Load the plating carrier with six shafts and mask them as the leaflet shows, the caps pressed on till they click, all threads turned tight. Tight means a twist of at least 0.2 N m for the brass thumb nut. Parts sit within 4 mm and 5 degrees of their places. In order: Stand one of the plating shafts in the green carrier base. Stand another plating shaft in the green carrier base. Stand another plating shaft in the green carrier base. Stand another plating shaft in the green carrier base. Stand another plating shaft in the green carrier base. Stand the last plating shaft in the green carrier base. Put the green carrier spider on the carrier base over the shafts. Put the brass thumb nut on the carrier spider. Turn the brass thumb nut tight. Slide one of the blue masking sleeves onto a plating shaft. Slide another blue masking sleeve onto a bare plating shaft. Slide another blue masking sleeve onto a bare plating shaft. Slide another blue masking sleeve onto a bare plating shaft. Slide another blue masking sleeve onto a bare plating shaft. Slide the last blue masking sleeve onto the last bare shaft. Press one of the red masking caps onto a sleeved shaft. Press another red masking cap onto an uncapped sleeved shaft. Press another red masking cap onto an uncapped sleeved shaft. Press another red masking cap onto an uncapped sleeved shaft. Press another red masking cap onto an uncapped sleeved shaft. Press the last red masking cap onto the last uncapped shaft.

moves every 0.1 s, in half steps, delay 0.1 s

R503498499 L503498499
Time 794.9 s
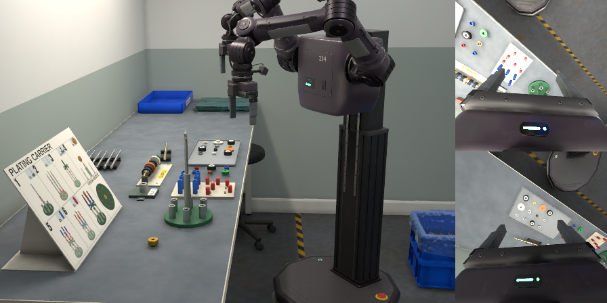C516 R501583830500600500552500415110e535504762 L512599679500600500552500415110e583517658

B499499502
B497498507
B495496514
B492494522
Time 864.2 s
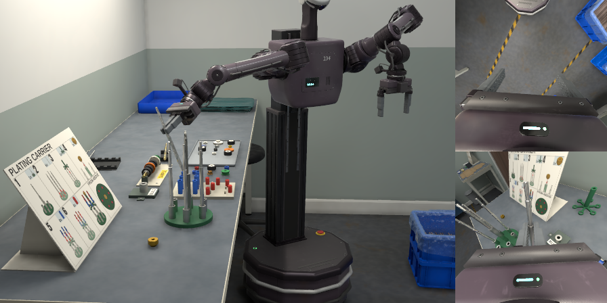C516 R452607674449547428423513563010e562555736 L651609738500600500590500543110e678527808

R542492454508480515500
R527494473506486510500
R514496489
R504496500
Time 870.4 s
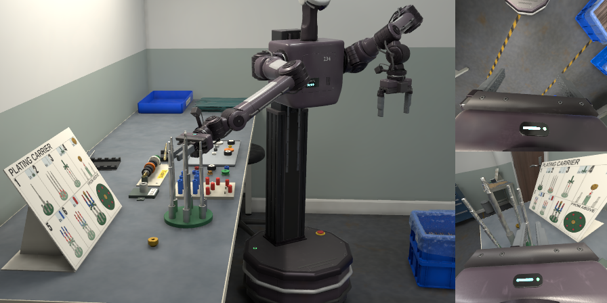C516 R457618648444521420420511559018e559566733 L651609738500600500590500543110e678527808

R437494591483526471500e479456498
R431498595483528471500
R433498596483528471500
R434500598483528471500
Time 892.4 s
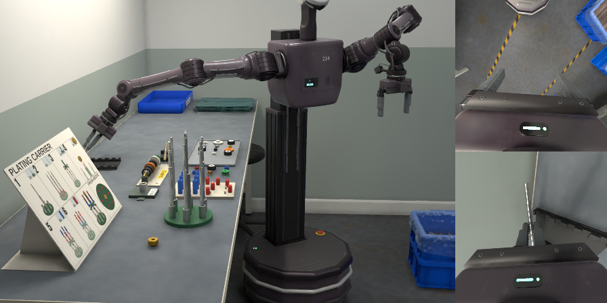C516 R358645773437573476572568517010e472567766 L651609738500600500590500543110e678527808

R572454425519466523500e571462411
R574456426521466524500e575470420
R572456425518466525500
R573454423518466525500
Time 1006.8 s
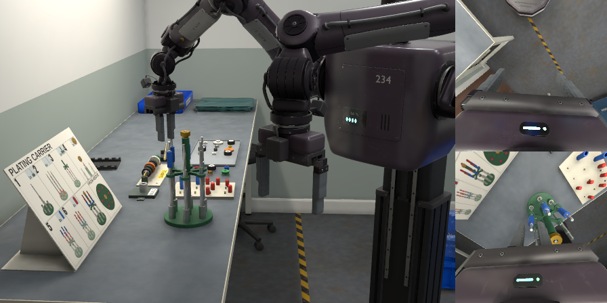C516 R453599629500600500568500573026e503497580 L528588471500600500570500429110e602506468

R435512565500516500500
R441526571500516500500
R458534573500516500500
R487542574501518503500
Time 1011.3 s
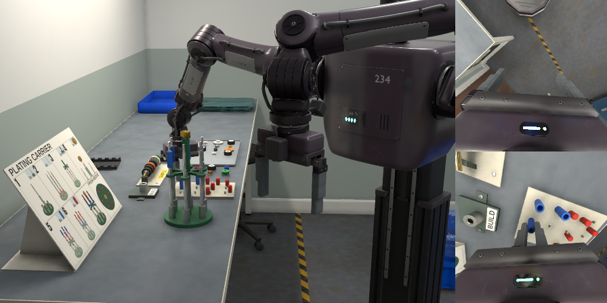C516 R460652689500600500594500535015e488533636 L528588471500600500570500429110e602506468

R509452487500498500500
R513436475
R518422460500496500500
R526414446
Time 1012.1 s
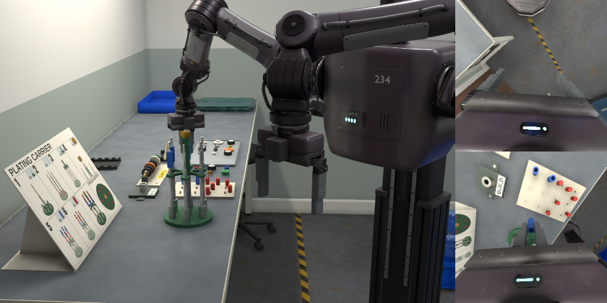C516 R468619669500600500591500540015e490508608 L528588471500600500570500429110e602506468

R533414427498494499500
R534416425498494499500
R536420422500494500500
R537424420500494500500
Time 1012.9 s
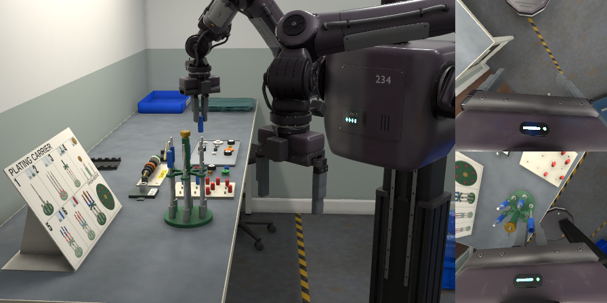C516 R481588638499600501588500548015e513493572 L528588471500600500570500429110e602506468

R508500484
R505508496
R502506501
hold
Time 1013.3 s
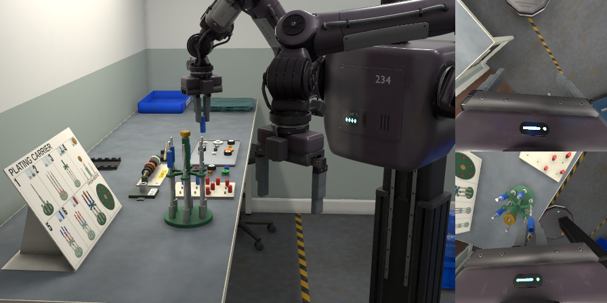C516 R482589636500600500588500548015e513494571 L527588471500600500570500429110e602506468

R504498500
hold
hold
hold
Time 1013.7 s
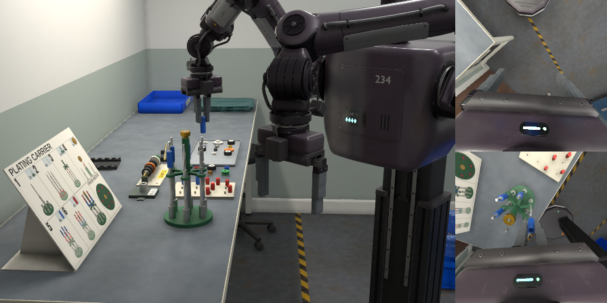C516 R482589636500600500588500548015e513494571 L528588471500600500570500429110e602506468

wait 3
R501502503
R499506506
R500512509
R500518509
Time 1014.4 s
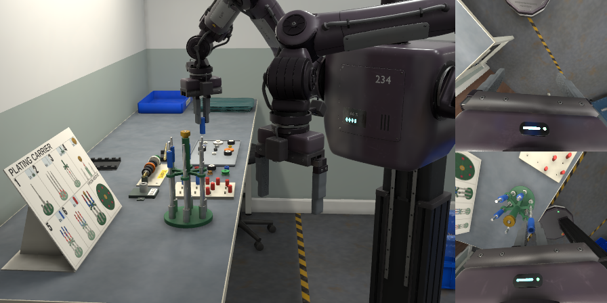C516 R481591637500600500588500548015e512494572 L528588471500600500570500429110e602506468

R499530506
R501540503e480510508
R502548501
R502554501
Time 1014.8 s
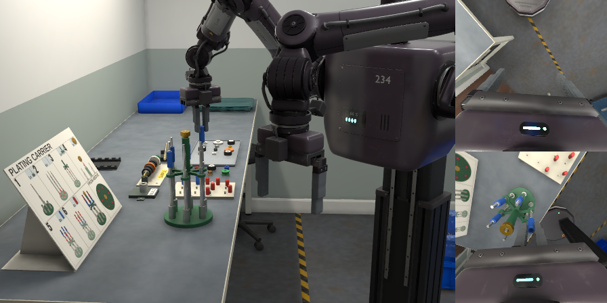C516 R481600638500600500588500548015e507497575 L528588471500600500570500429110e602506468

R503552499
R504546500
R504534500
R504520500500500500511
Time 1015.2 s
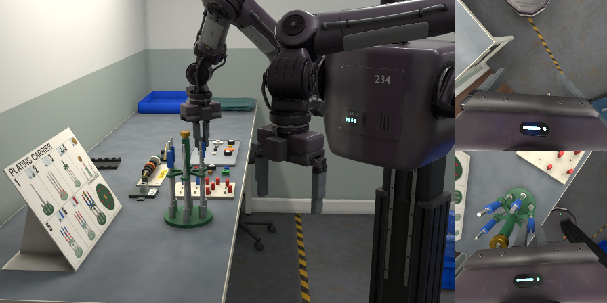C516 R481611638500600500588500548015e501501577 L527588471500600500570500429110e602506468

R503508499
hold
hold
hold
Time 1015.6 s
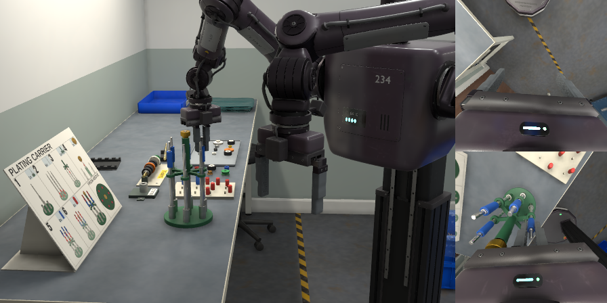C516 R481612638500600500588500548026e500502577 L528588471500600500570500429110e602506468

hold
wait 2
R504486502
R504470502
R502450505
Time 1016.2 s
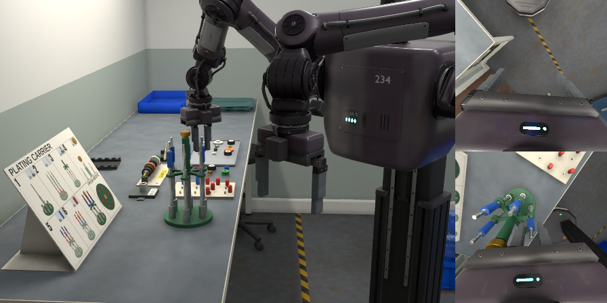C516 R480610638500600500588500548026e502501576 L527588471500600500570500429110e602506468

R498438512
R488446532499504502500
R479462554500508500500
R467482577500510500500
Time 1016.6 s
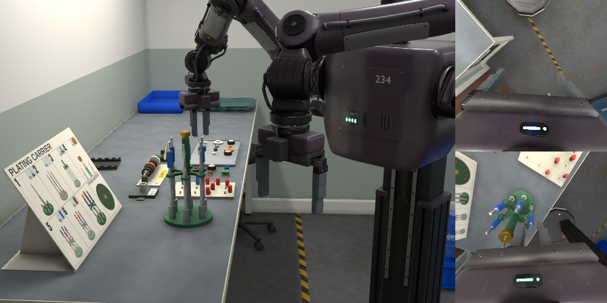C516 R478598643500600500589500546026e504497581 L528588471500600500570500429110e602506468

R459502593500510500500e470504588
R463518598500512500500
R472528594500512500500
R485544587502512501500
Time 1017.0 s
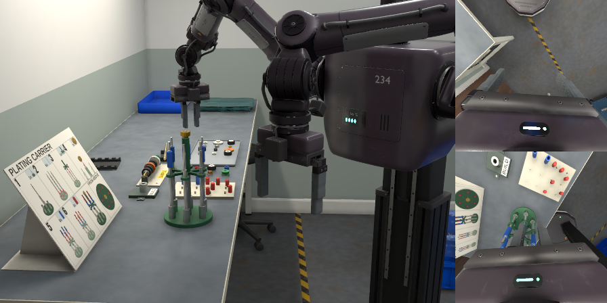C516 R470600663501600499592500539026e497499602 L527588471500600500570500429110e602506468

R497560580501512503500
R508572576501512503500
R514580573502512501500
R517584572502512501500
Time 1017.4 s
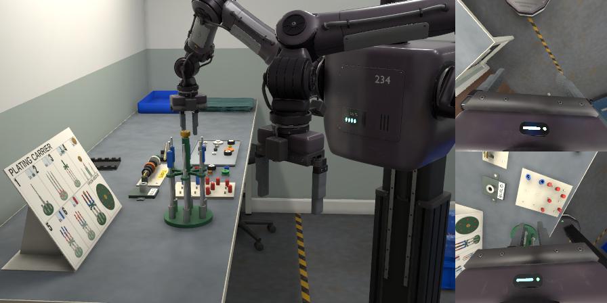C516 R469614681500600499595500530026e492510620 L528588471500600500570500429110e602506468

R515584571502512501500
R514580564502512501500
R515572555501510503500
R511558539501508503500
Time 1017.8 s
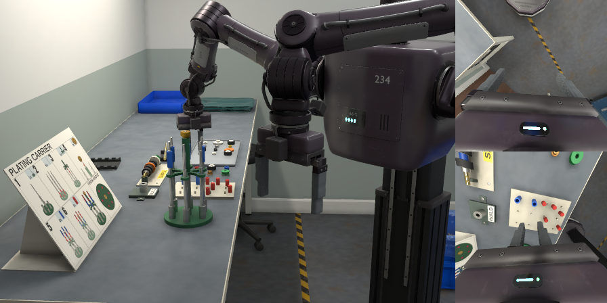C516 R472633695500600500598500521026e492523636 L528588471500600500570500429110e602506468

R508546524
R503528511
R503514504500500500500
R502504501
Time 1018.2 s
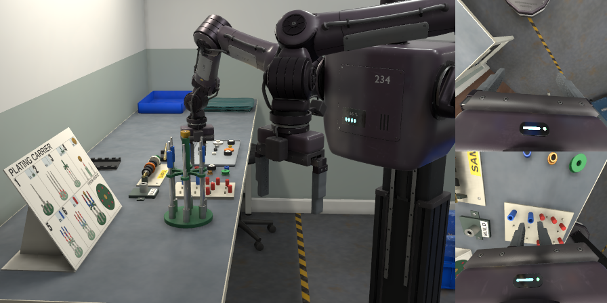C516 R473642700500600500598500519026e492528640 L528588471500600500570500429110e602506468

hold
hold
hold
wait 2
R503504499
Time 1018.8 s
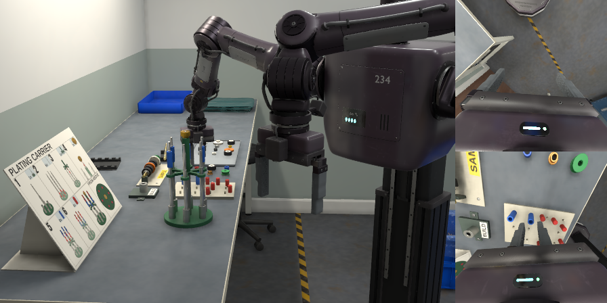C516 R473642700500600500598500519026e492528640 L528588471500600500570500429110e602506468

R503510499
R503520499
R501528498
R501530498
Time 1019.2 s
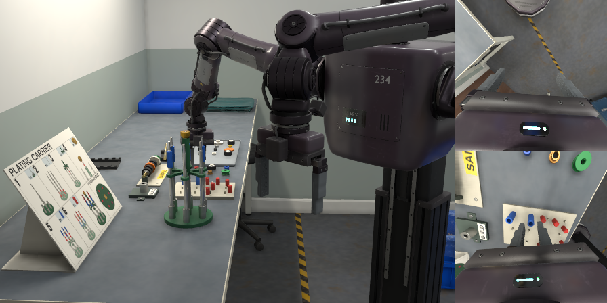C516 R473647700500600500598500519026e492531642 L528588471500600500570500429110e602506468

R503528499
R504522497
R503514499
hold
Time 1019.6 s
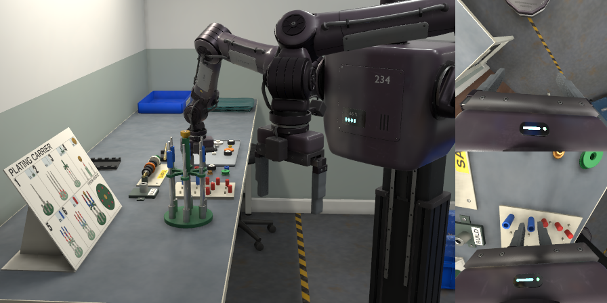C516 R473652700500600500598500519026e493534644 L528588471500600500570500429110e602506468

hold
R503498499502500501474
R503498499
R500498500500500500500
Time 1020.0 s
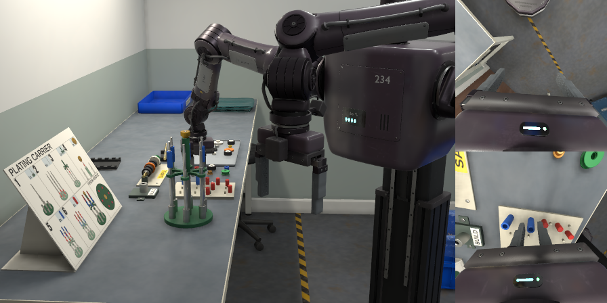C516 R473653700500600500598500519026e492534643 L528588471500600500570500429110e602506468

R502498501
hold
hold
hold
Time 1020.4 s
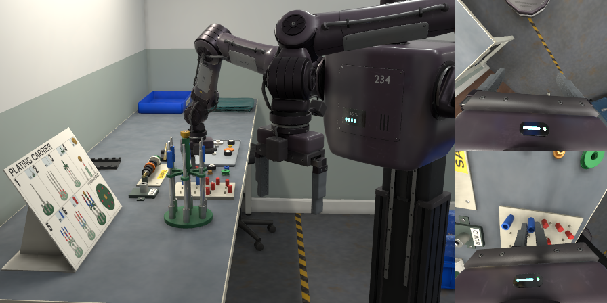C516 R473653700500600500598500519015e492534643 L528588471500600500570500429110e602506468

hold
R503486499
R503472495
R504454484500496500500
R508438471500492500500
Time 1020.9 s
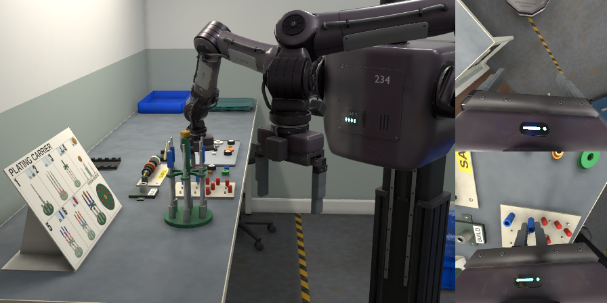C516 R473647698500600500598500520015e492530640 L528588471500600500570500429110e602506468

R511424452500488500500
R513418435498484499500
R513416423498482499500
R514416420498480499500
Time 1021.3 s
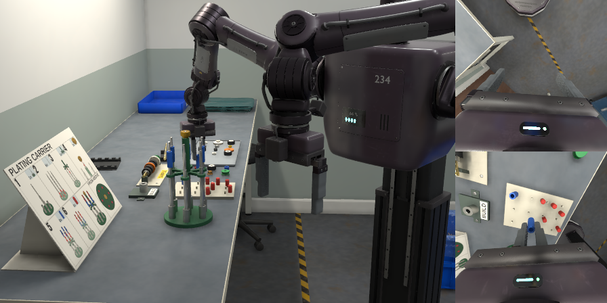C516 R475630685500600500595500531015e490516624 L528588471500600500570500429110e602506468

R515416418498480499500
R515416418498480499500
R517416419500478500500
R515416418500478500500e538450405
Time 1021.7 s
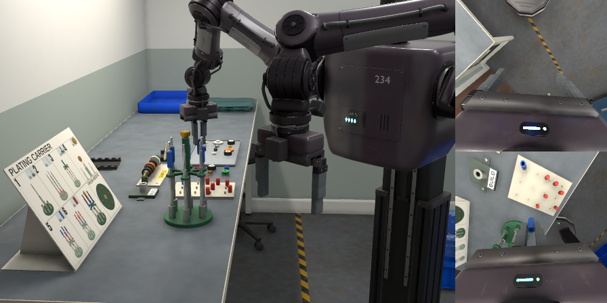C516 R477612667499600501589500545015e494504603 L528588471501600500570500429110e602506468

R515414418498480499500
R515416418498480499500
R512422416498480499500
R505430412499480497500
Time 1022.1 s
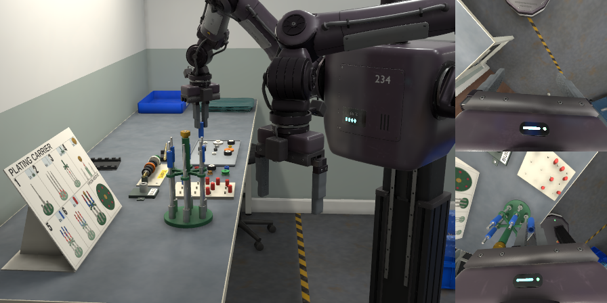C516 R480594648499600500581501559015e505495582 L528588471500600500570500429110e602506468

R492446410499480497500
R481464405498480499500
R471484404500480500500
R467498411500482500500
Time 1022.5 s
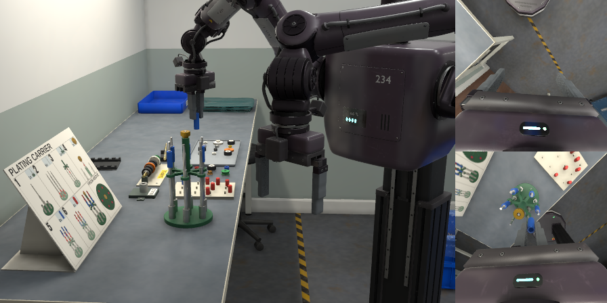C516 R476586628500600501571500570015e517494566 L528588471500600500570500429110e602506468

R472508432498486499500
R483514455497492501500
R492516480499496502500
R500512496
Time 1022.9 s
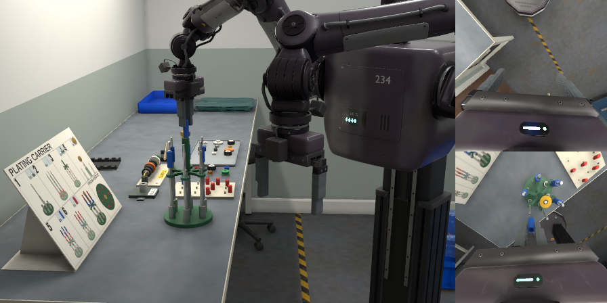C516 R471589617500600500566500575015e519496562 L528588471500600500570500429110e602506468

R503506499
hold
hold
hold
hold
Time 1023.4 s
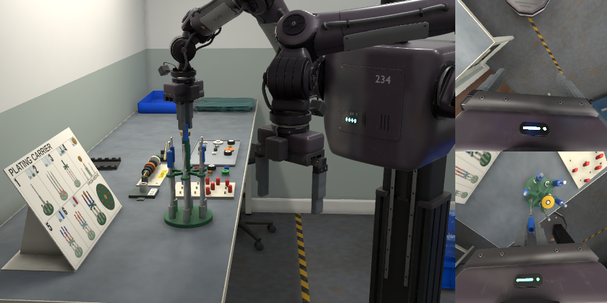C516 R471590617500600500566500575015e518496562 L528588471500600500570500429110e602506468

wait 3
R501500503
R497504505
R497512505
R497522505
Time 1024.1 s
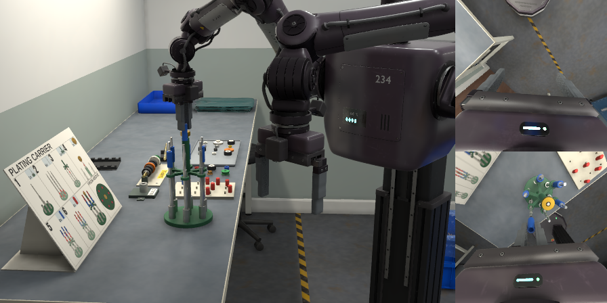C516 R470591617500600500566500575015e517497562 L528588471500600500570500429110e602506468

R499532506e483508507
R501540503
R502548501
R503552499
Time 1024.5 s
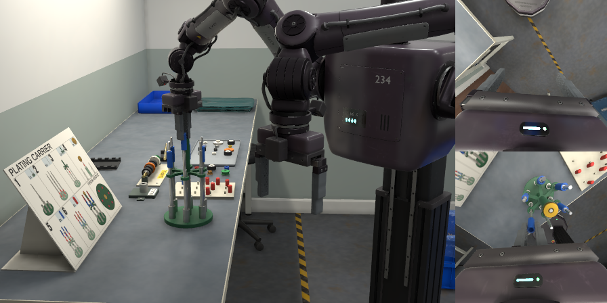C516 R469600618500600500566500575015e512500563 L528588471500600500570500429110e602506468

R504552500
R504546500
R503534499
R502520501499500502511
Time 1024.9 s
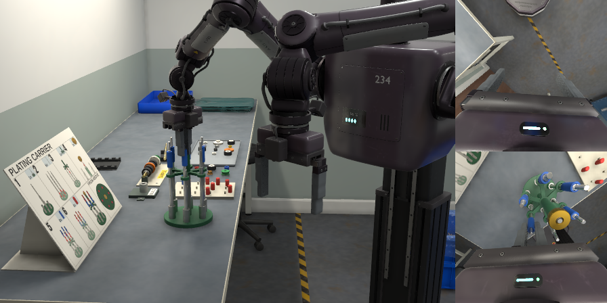C516 R469611618500600500566500575015e506505563 L527588471500600500570500429110e602506468

R504508502
hold
hold
R503498499
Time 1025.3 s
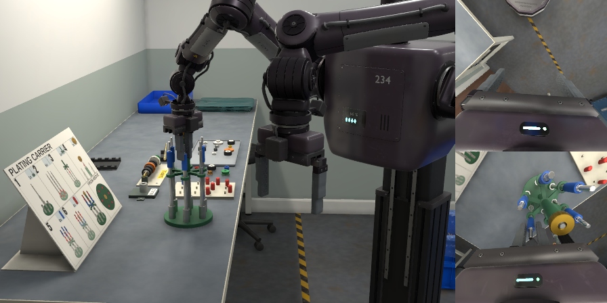C516 R469612618500600500566500575026e506505564 L528588471500600500570500429110e602506468

hold
hold
hold
R502484501
R502468501
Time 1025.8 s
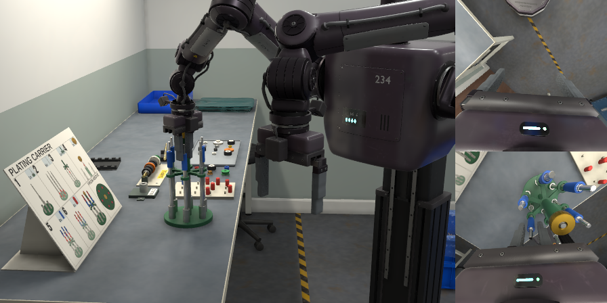C516 R469612618500600500566500575026e506505564 L528588471500600500570500429110e602506468

R504448500
R505432503500502500500
R502426517500506500500
R500432536500508500500
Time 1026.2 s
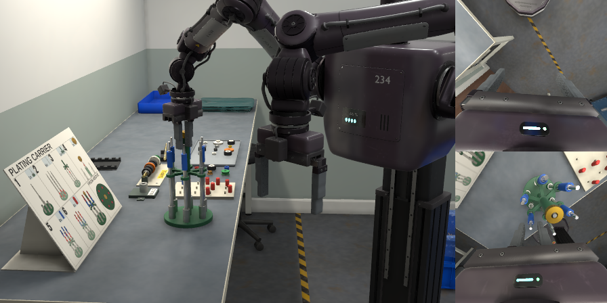C516 R469600619500600500567500575026e512499564 L528588471500600500570500429110e602506468

R496454561500512500500
R493474584500516500500e472484562
R492490599501518498500
R492498608500518500500
